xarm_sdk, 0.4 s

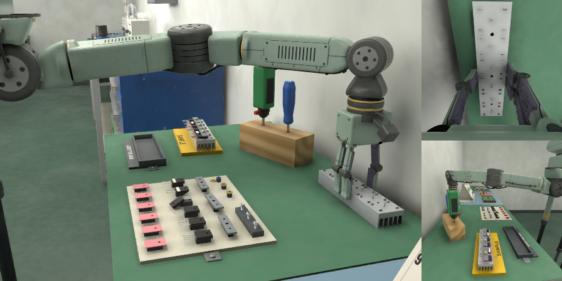R 865 -231 794, 0 0 -100, -100 -4 0, 50. Base. Camera 426 -913 1130, 20 93 -30, 98 -22 -1
arm.set_servo_cartesian([865.2, -231.1, 794.4, 179.8, 0.0, -87.8])
arm.set_gripper_position(352)
base.move(0.0, 0.0, 0.0)

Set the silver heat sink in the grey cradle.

arm.set_servo_cartesian([865.2, -231.1, 799.9, 179.9, 0.0, -87.8])
arm.set_gripper_position(283)
base.move(-0.1, 0.1, 0.0)
